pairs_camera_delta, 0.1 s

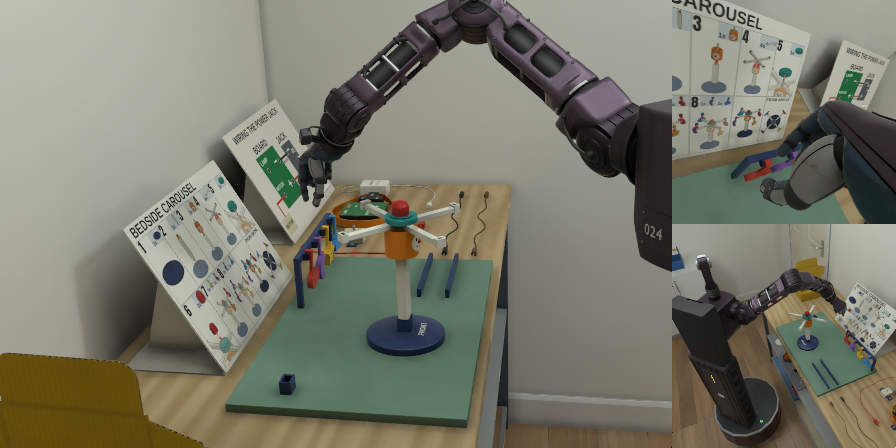R -45 -47 1567, -6 96 26, -48 -26 84, 15, tips 13 20 104, 13 57 105, 5 37 61, -8 34 55, -18 33 49. Base. Camera 730, -7 -94 -34

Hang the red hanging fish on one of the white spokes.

position x=+0 y=+12 z=+39 rotation rx=+1.0 ry=+18.5 rz=+8.2 grip=+1 thumb thumb_x=+0 thumb_y=+2 thumb_z=+0 index index_x=+0 index_y=-2 index_z=+0 middle middle_x=+0 middle_y=-1 middle_z=+1 ring ring_x=+0 ring_y=+0 ring_z=+1 little little_x=+1 little_y=+0 little_z=+0 | base forward=+0 left=+0 turn_left=+0.0
